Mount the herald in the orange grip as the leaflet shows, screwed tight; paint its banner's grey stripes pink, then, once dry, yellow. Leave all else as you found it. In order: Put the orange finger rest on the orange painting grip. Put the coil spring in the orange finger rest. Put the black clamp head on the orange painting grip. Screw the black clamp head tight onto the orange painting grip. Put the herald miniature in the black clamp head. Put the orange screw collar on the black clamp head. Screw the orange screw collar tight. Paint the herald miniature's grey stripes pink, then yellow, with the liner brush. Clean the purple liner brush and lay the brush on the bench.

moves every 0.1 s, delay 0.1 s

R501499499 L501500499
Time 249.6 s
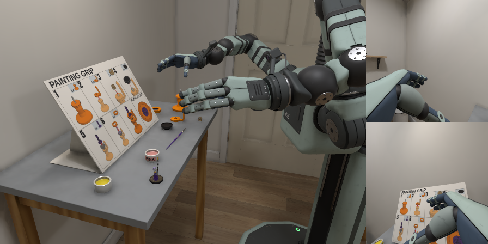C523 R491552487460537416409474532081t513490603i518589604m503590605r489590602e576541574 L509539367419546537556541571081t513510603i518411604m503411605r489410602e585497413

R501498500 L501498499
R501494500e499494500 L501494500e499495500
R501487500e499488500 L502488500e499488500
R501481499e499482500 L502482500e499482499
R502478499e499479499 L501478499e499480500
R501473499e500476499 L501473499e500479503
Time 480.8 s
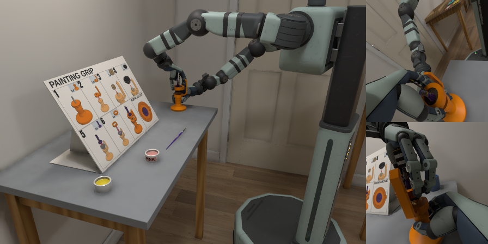C523 R494603555465541416407494536024t514521605i517558605m504557605r491556601e592549600 L494585556512599490432501426053t512494605i520430606m504429606r492465547e515512508

L500499500499451500500t501503500
L499499500499444500500
L499500499499440500500t501500500r500500501
L500500498499439501500t500498500i500499500m501499500r500501504
Rt499523492r498500501 L501500498499441501500
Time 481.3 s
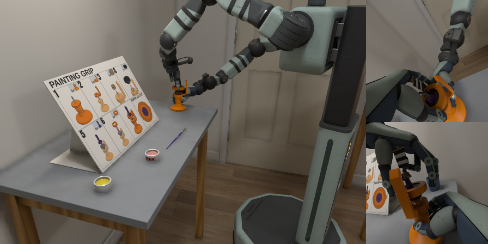C523 R494603555465541416407494536024t514521605i517558605m504557605r491556601e592549600 L494585556517599502516500401060t513498605i520426606m504425606r492465547e525487512

L502500499499443500500r500501505
L502500500500458500500r500500505
L501500501500480501500
hold
Lr500500501
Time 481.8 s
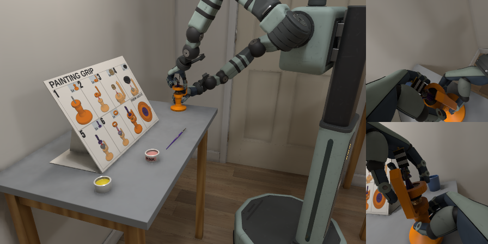C523 R494603555465540415407494536024t514522604i517558605m504557606r491556602e592550600 L494585555509599513582500443059t513496605i520425606m505425606r492466554e537477520

hold
R503509500 L501500501
Lt500499500i499501500m500502500
Lt500496500i499504500m500505500
L500500500500501500500
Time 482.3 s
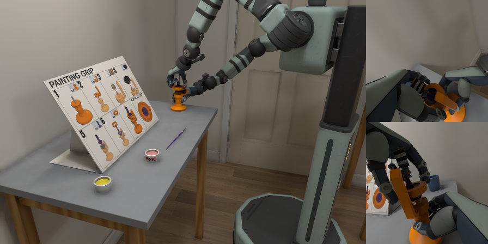C523 R494603555465541416407494536024t514522604i517558605m504557606r491556602e592550600 L494585555509599513583500444059t513496605i520425606m505425606r492466555e538477520

L500500500500502500500t500496500i500504500m500505500
L500500500500502500500t500501500i500504500m500506500
L500500500500503499500i500504500m500501500
L500500500500508499500i500504500m500500499
L500500500500527500500t500499500i501500500m500502499
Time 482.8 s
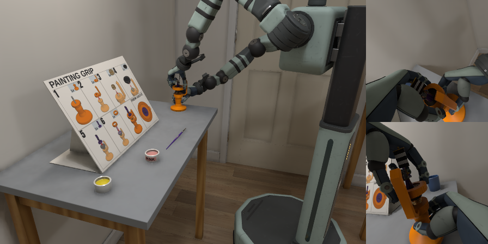C523 R494603555465541416407494536024t514522604i517558605m504557606r491556602e592550600 L494585555509599513581500441052t513495605i520431606m505430606r492466555e537477520

L500500501501547500500t500491500i500503500m500506499r500500499
Rt501523492i500486496r499498500 L499500501501558500500t500484499i500507499m500509498r500500497
L500500501501561500500t500480498i499509499m500510498
L500500501501562500500
L501499501502560500500t500480497i499508499m500510498r500500498
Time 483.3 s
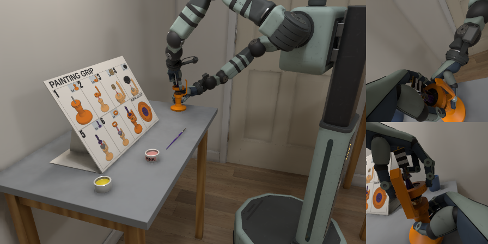C523 R494603555465541416407494536024t514521605i518558605m504557606r491556601e592550600 L494585556516599502516499401049t514494605i520433605m505432605r492466553e525487512

L501499501502552500500r500500498
L501500501501544500500t499480498r500500498
L501500501500539500500
L500499500500527501500m500510498r500500498
L499499499
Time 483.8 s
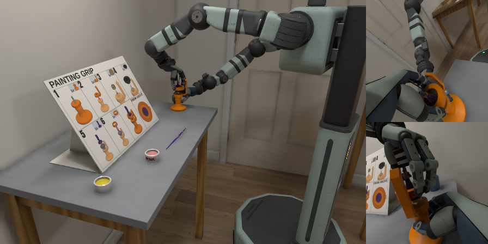C523 R494603556465541416407494536024t515521605i518558605m504557606r492556601e592549600 L495585556512599489432500426048t514494605i520433605m505432605r492466550e516512508

hold
Lt498482498i499510499m500512498r500499498
Lt498484498i499509499m500511498
Lt499493500i499504500m500505499r500499500
Lt501500500i499500500m500500499r500501501
L500500500500497500500t500501500i500499500m500499500
L500500500500495500500
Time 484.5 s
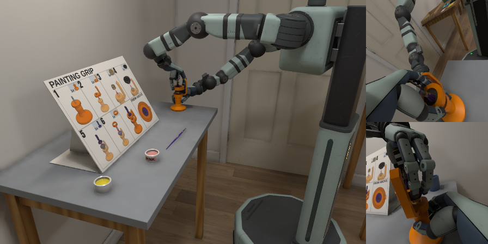C523 R494603556465541416407494536024t515522605i518558605m504557606r492556601e592550600 L494585555510599488425500433051t515493605i520430605m505430605r492466548e515517508

L501499501500485499500t500501500i500499500m500500501e503478501
L502499502500471499500t500502500i500499500m500499500
L501499501500461500500t500505500i500496500m500496500
L500499500499452500500t500504500i500497500e516450504
L499499500499445500500m500498500
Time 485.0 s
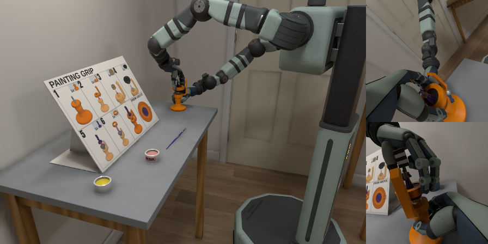C523 R494603556465541416407494536024t515522605i518558605m504557606r492556601e592549600 L494585556515599494462500408057t514497605i521427605m505427606r492466549e518502510

L500500499499440500500t499500500i500498500m500499500r500500503
L501500498499439500500t499499500r500500504
L501500498499440500500r500501505
L502500499499443500500t499499500i499500500r500500504
L501500500499456500500
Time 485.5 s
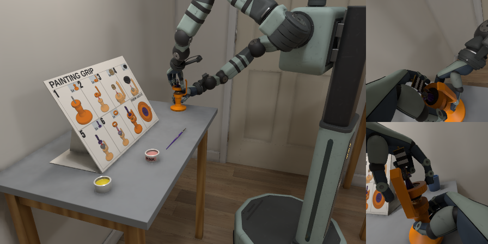C523 R494603556465541416407494536024t515522604i518558605m504557606r492556601e592550600 L494585555513599510562500422060t513497605i521425605m505425606r492467553e529480512

L501500501500478501500r500499502
hold
hold
hold
hold
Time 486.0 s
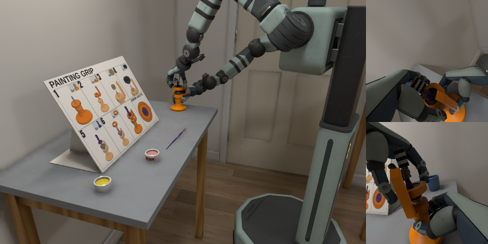C523 R494603556465541416407494536024t515522604i518558605m504557606r492556602e592550600 L494585555509599513582500443060t513497605i520425605m505425606r492466555e536476518

Li500501500m500502500
L501500500500501500500t500496500i500505500m500505500
L500500500500502500500
L500500500500502499500i500505500m500505500
L500500500500502499500t500496500i500505500m500505500
L500500500500505500500t499500500i500505500m500501500
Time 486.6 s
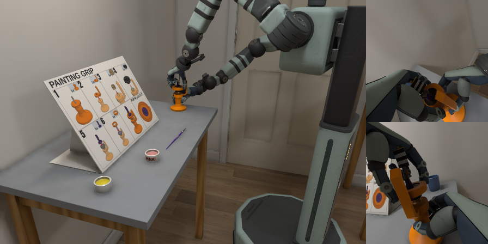C523 R494603556465541416407494536024t515522604i518558605m504557606r492556602e592550600 L494585555510599513581500441052t513494605i520430605m505430606r492466555e536477518

L500500500500515501500i501500500m500501499
L500500500500524500500t500493500i500503500m500504499r500500499
L500500500501529500500t501484499i500506499m500508498r500500497
L500500500501531500500t501480498i499509499m500510498
L500499501501531500500
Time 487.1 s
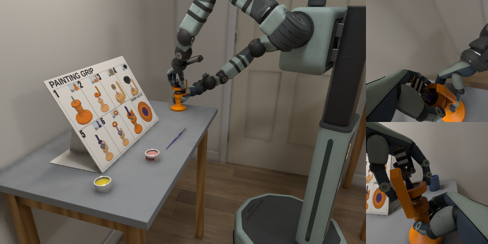C523 R494603556465541416407494536024t515522604i518558605m504557606r492556601e592550600 L494585555513599509555500417049t513493605i520432605m505431605r492466554e531479513

L500499501500531500500t500480497i499510499m500511498r500500498
L500499501501530500500r500500498
L500499501501530500500r500500498
L500499501501531500500r500500498
L501499501501531500500
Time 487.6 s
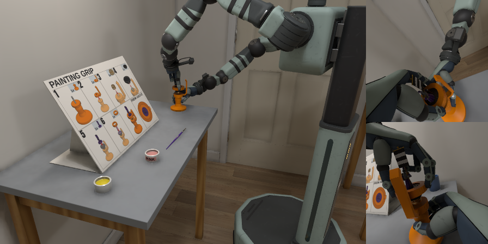C523 R494603556465541416407494536024t515522604i518558605m504557606r492556601e592550600 L494585555516599501503500400048t515492605i520432605m504432605r492466551e523488509

L501499501500530500500t496481497r500500498
L501499500500531500500
R501499500500500500500 L501500500500498500500
Lt494480497m501509498r499499499
hold
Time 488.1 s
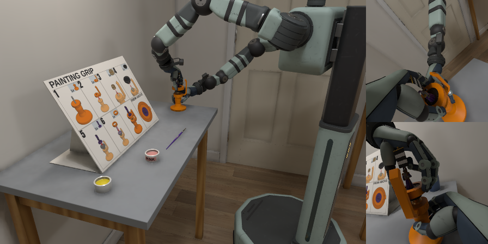C523 R494603556465541416407493536024t514521605i518558605m504557606r491556602e592549601 L494585556516599497476500403048t514493604i520432605m505432605r492466549e519497509

hold
Lr500499499
R502501500
R502502500 L501499500
R502505500
Lt500481498
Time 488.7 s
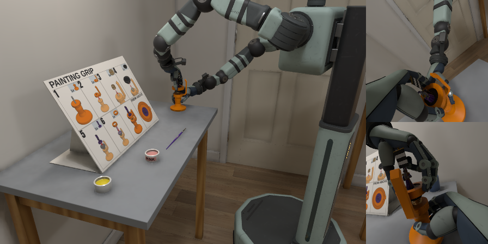C523 R494603556465541416407493536024t514521605i518558605m504557606r491556602e592549601 L494585555516599497478500402048t512492604i520432605m505432605r491464547e520495509

hold
hold
R502507500
R502508500
hold
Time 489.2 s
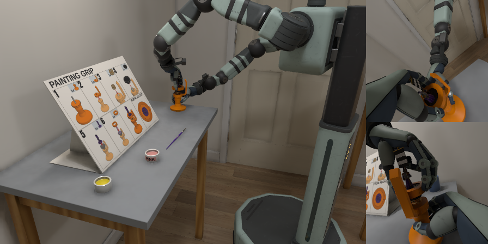C523 R494603556464540416407493536024t515521605i518558605m504556605r491555601e592550600 L494585555516599497478500402048t512493604i520433605m505432605r491464547e520495509

hold
L501500500500505500500t501478497i499510499m500511498
L501500500500510500500t502476496i499511498m500512497
L501500500500513500500
L501500500500513500500t500476496
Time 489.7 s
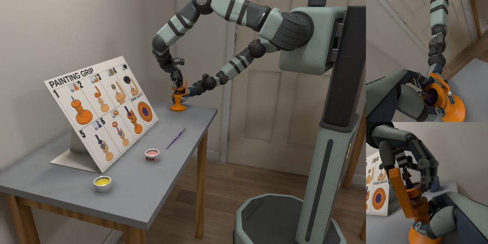C523 R494603556464540416407492536024t515521605i518558605m504556605r492555601e592550600 L494585556515599495470500405048t514492604i520432605m505432605r491464547e520496509

L501500499500509500500
L502499499t497476496m501511498
R503508500 Lt496476496i499512499
hold
L502499500500502500500
L502500500500504500500t495476496
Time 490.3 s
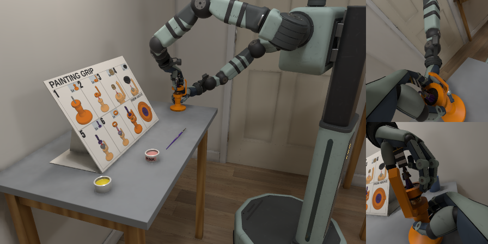C523 R494603556464540416407492536024t515521605i518558605m504556605r492555601e592550600 L494585556514599494461500408048t516492604i519432605m504432605r491464547e519500509

L502500500500507499500
L502500500500509499500
L501500500500509500500
L501500500500506500500
L501499500500503500500
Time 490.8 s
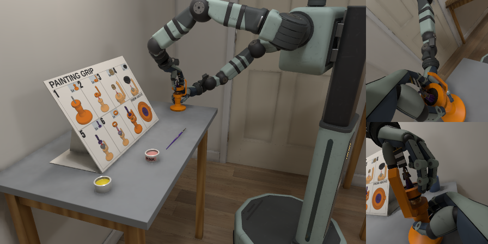C523 R494603556464540416407492536024t515521605i518558605m504556605r492555601e592550600 L494585556514599492452500412048t515492605i519432605m504432605r491464547e517503509

Lt494476496
hold
L502500500500502500500
L502500500500505500500
L502500500500508500500
